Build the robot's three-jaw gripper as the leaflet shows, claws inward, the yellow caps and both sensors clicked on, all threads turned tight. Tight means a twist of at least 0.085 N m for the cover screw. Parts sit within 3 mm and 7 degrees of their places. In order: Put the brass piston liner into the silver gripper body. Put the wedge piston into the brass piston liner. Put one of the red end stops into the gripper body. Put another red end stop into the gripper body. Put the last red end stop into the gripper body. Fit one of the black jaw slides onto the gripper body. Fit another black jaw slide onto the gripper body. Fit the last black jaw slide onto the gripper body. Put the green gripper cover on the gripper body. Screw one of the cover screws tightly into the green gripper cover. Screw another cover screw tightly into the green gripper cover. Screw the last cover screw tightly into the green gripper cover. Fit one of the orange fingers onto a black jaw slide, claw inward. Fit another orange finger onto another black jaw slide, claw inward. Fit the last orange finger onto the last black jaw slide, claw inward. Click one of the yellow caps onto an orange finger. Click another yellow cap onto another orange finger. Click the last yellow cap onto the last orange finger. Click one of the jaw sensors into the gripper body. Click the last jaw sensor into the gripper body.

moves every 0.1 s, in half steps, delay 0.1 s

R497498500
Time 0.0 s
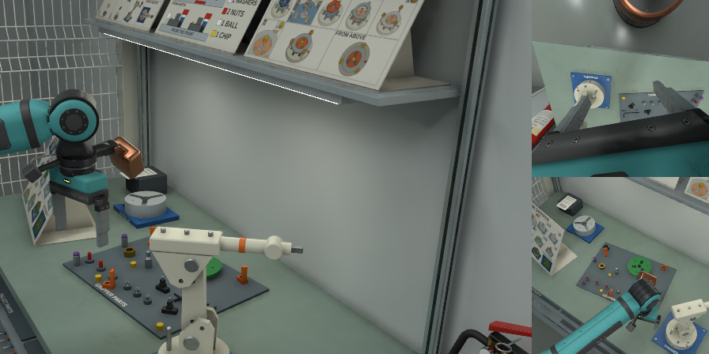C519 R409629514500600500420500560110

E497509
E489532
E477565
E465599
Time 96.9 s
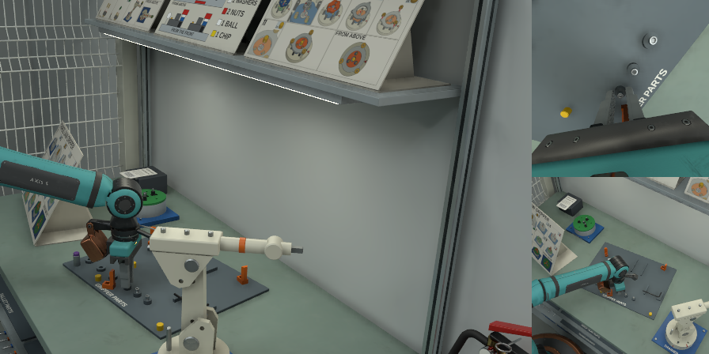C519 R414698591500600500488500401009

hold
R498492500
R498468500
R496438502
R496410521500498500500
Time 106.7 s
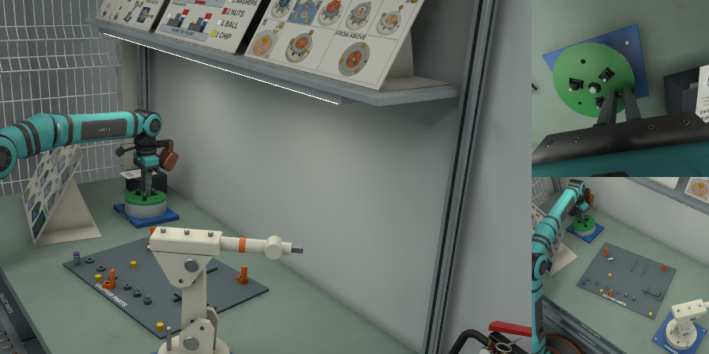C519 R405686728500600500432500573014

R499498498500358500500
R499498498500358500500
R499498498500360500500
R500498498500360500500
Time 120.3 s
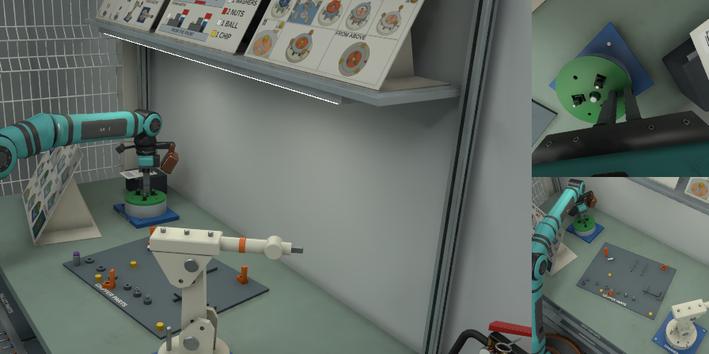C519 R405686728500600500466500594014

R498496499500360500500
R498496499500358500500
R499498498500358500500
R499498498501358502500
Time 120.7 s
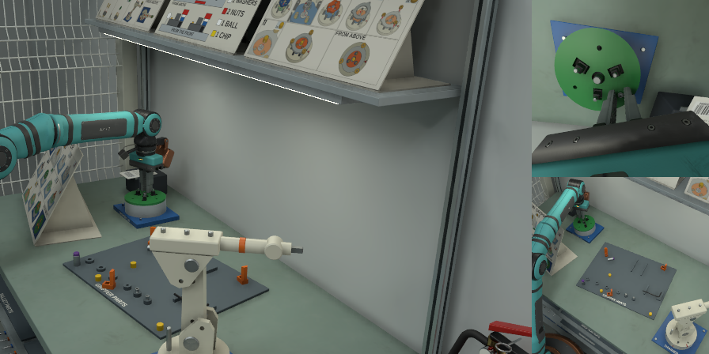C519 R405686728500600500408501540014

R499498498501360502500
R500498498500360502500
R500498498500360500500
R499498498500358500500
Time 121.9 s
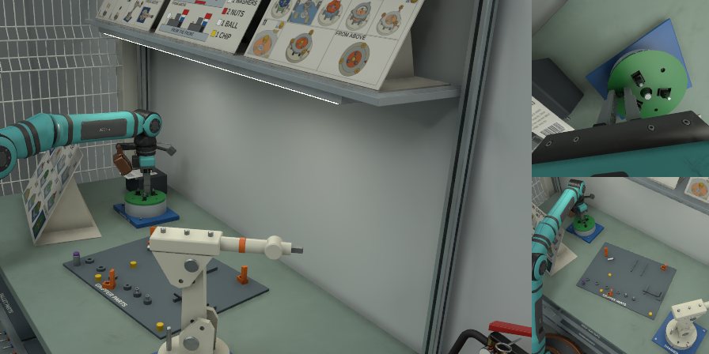C519 R405686728500600500544500410014

hold
hold
hold
hold
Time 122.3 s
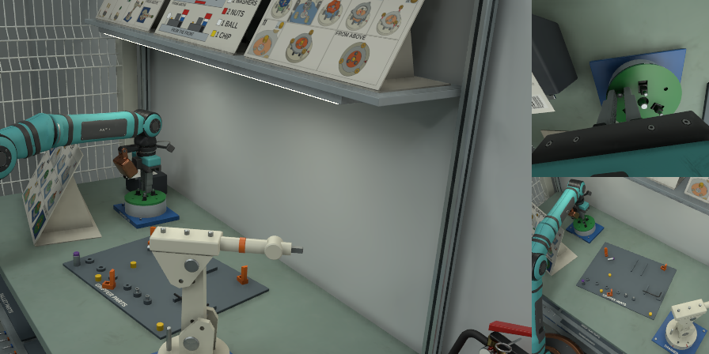C519 R405686728500600500564500423014

R498496499500544500486
R498496499500590500500
R500496497500626500500
R499496497500638500500
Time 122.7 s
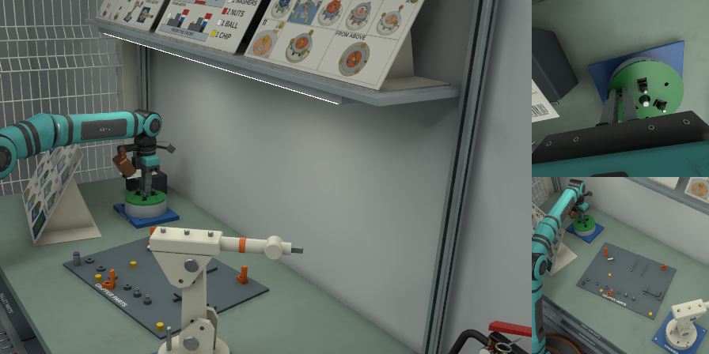C519 R405686728500600500539500408009

R499496497500640500500
R500496498500640500500
R500496498500640500500
R499496498500642500500
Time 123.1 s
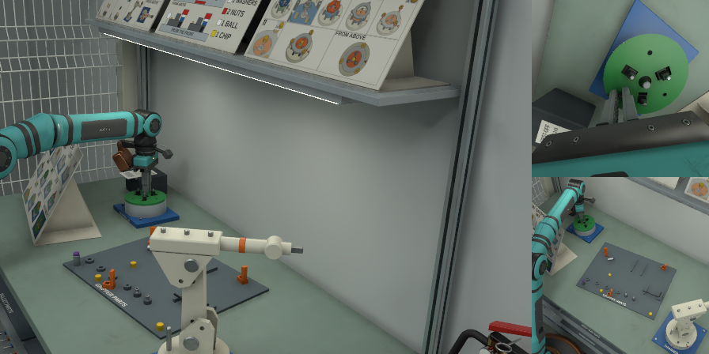C519 R405686728500600500461500408009

R499496498500642500500
R499496498500642500500
R500496497500640500500
R499496497501640498500
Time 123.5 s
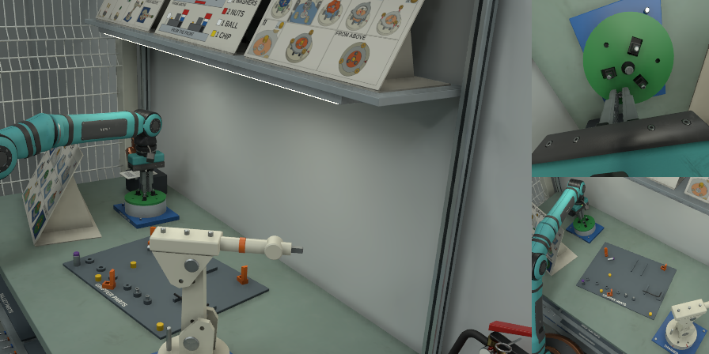C519 R405686728500600500406500465009

R501496498501642498500
R500496498500642498500
R500496498500642500500
R499496498500640500500
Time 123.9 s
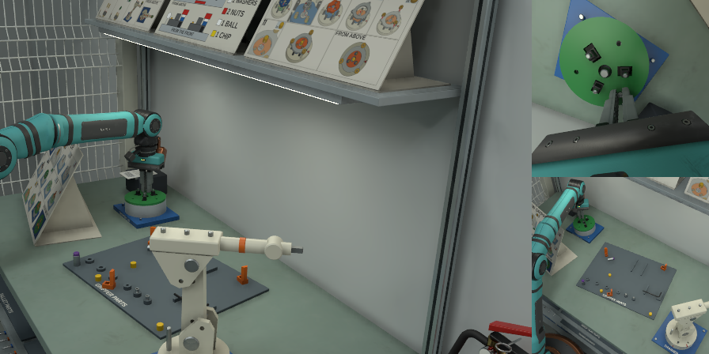C519 R405686728500600500410500544009

R499496498500640500500
R500496497499640499500
R499496497498642499500
R499496497498642499500
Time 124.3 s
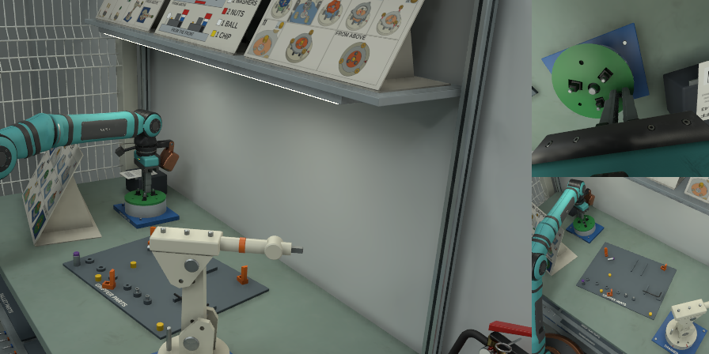C519 R405686728500600500470500595009

R500496498498642500500
R500496498500640500500
R500496498500640500500
R499496498500640500500
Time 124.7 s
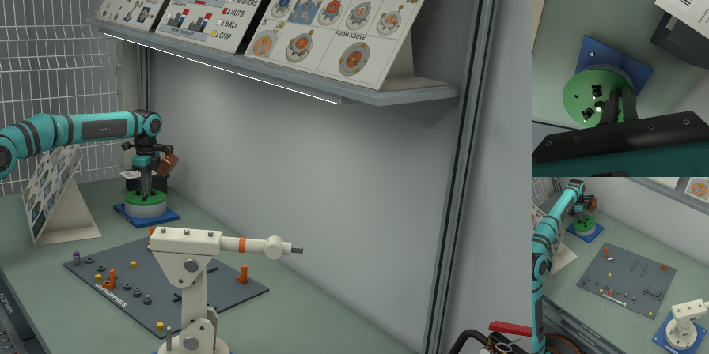C519 R405686728500600500549500587009

R499496498500642500500
R500496497500642500500
R499496497500642500500
R501496498500642500500
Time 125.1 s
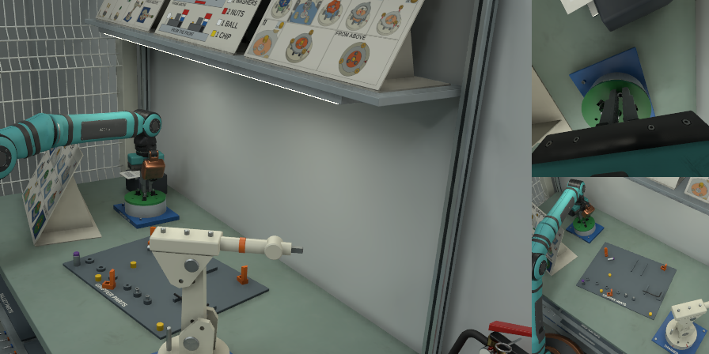C519 R405686728500600500597500524009

R500496498500620500500
R500496498500578500500
hold
hold
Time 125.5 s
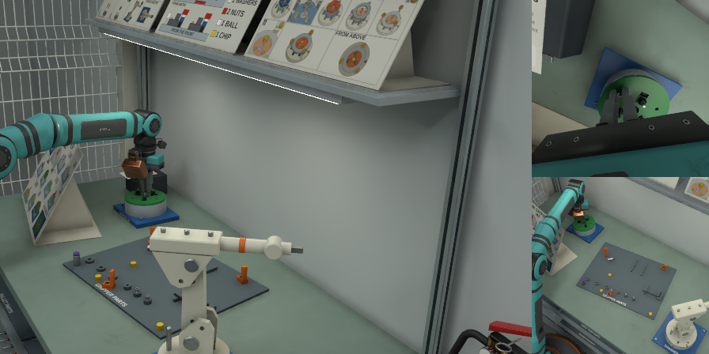C519 R405686728500600500593500463009

hold
hold
R499496498500454500510
R499496498500408500506
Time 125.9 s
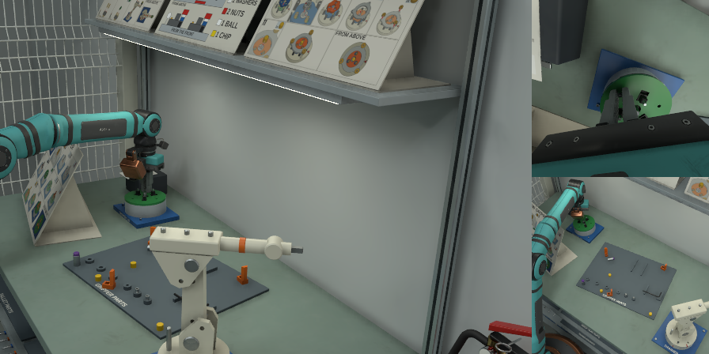C519 R405686728500600500592500461009

R499496498500370500500
R500498498500358500500
R500498498500356500500
R498498498500356500500
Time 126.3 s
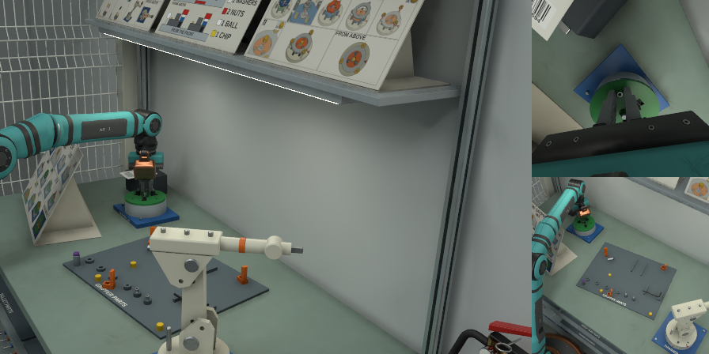C519 R405686728500600500595500530015

R498498499500354500500
R498498499500354500500
R499498499500354500500
R499496498500356500500
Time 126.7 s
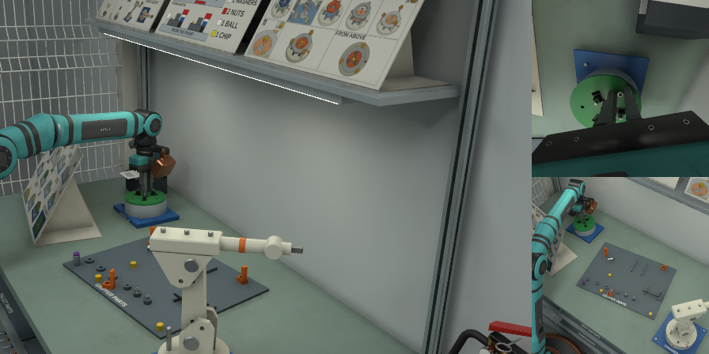C519 R405686728500600500541501591015

R499496498502356499500
R498496498502356500500
R498498498502354500500
R499498497500354500500
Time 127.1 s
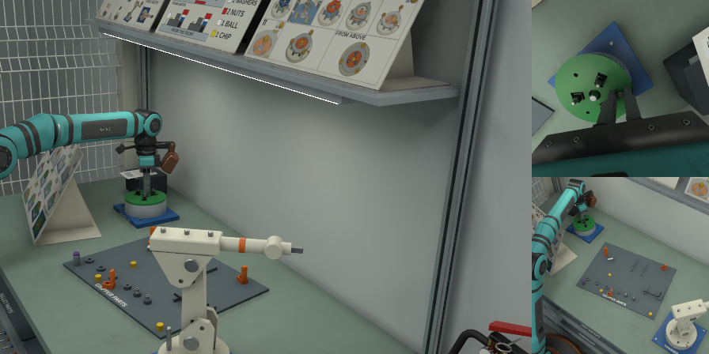C519 R405686728500600500461500592015

R500498500500356500500
R500498500500356500500
R499496498500356500500
R499496498500354500500
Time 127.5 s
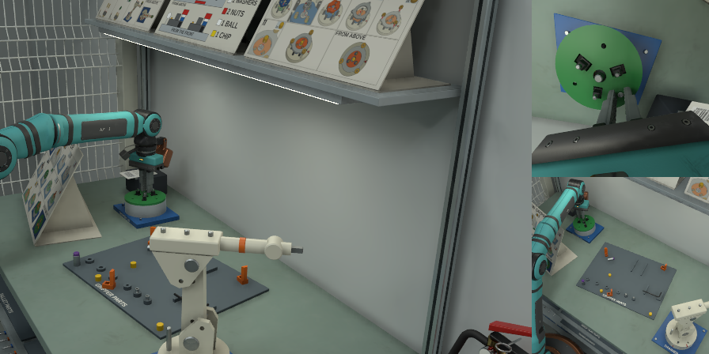C519 R405686728500600500405500533015

R500496498500354500500
R500498498500354500500
R498498498500356502500
R499498497499356502500
